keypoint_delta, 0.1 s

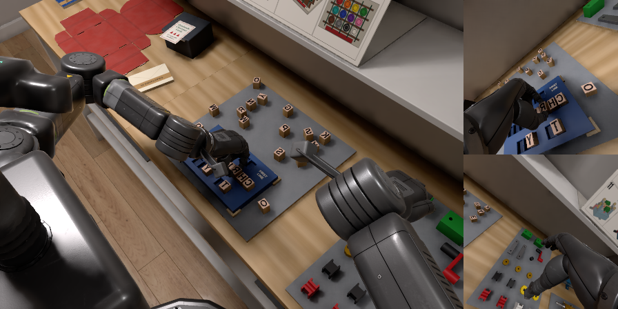R 166 580 300, 0 100 0, 78 0 63, 96, tips 15 -12 123, 21 106 124, 4 106 125, -13 107 122, -28 104 102. L -77 783 554, 1 100 0, -76 0 -64, 6, tips 14 -33 124, 16 -63 125, 7 -45 63, -10 -43 56, -22 -42 52. Base. Camera 1612, -9 79 61, 99 11 0

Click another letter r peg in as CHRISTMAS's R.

R500500500500500500500500500 L499510500503499503494499496t505466483i506535482m500500500r500500500l500500500
